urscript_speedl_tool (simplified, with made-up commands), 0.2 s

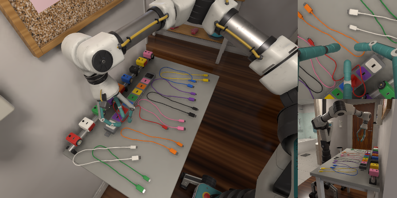R -115 518 312, 20 97 -10, -94 22 26, 30, tips 0 -22 199, 18 11 199, -18 11 199. Base. Camera 681, -3 79 62, 100 4 0

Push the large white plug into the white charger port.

speedl(in_tool([0.133, -0.067, 0.046, 0.57, -0.17, -0.31]), a=5)
rq_move(211)
set_thumb([0.000, 0.000, 0.000])
set_index([0.000, 0.000, 0.000])
set_middle([0.000, 0.000, 0.000])
set_base([0.000, 0.000, 0.00])
